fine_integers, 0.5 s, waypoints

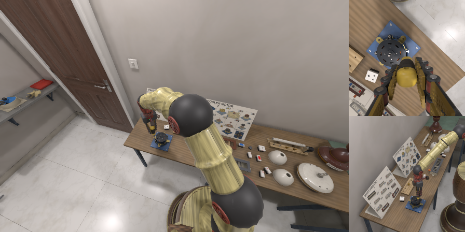R 518 394 238, 0 -1 -100, -52 85 0, 31. Base. Camera 54 202 958, 64 4 -77, 7 -100 0
51767,39367,23755,8503,-30174,102,3065,0,0,0

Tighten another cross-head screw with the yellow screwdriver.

51909,39188,23738,23455,-20813,63,2152,10,-7,3
